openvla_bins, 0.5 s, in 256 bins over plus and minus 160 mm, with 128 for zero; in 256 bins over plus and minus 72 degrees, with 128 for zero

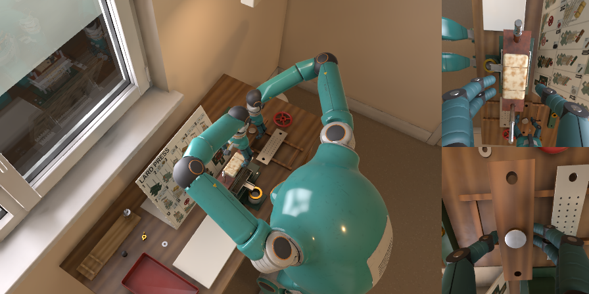R 142 -70 1775, 2 54 84, 85 44 -30, 50, tips 0 -33 145, 12 34 146, -12 34 146. L 55 38 1478, -2 59 80, -85 -44 30, 66, tips 0 42 146, 12 -41 147, -12 -41 147. Base. Camera 1511, -1 -55 -84

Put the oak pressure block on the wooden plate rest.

128 129 131 128 128 128 72 128 128 128 128 128 128 128 128 128 128 128 128 128 128 128 133 128 128 128 128 128 128 128 128 128 128 128 128
